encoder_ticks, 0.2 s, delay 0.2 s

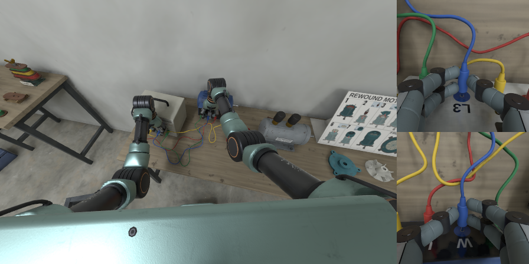R joints 45 -13 47 -4 -89 -70, 638 -90 75, 4 9 -99, 19 98 10, 8, tips 0 -13 145, 12 12 146, -12 11 146. L joints 25 -5 79 -4 -102 -107, 557 203 60, 3 -1 -100, 31 95 0, 7, tips 0 13 145, 12 -12 147, -12 -12 147. Torso joints 734. Base. Camera 124 -3 721, 54 -3 -84, -5 -100 0
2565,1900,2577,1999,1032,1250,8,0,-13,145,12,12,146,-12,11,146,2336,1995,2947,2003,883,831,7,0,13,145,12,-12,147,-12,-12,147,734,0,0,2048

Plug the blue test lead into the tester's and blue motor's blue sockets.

2590,1906,2534,2007,1055,1251,0,0,0,139,12,2,141,-12,-1,141,2354,1993,2918,2002,894,834,0,0,-2,139,12,1,142,-12,-1,142,734,0,0,2048
